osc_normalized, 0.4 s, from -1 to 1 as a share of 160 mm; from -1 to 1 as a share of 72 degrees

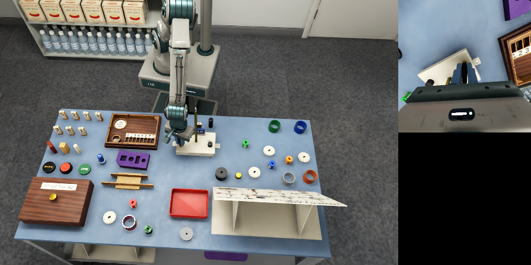R 462 162 64, 0 0 -100, -21 -98 0, 12. Base. Camera 1119 402 1234, -52 -12 -84, -23 97 0

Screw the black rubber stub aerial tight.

[0.004, 0.002, 0.000, -0.001, -0.001, -0.009, 0.57, 0.000, 0.000, 0.000]
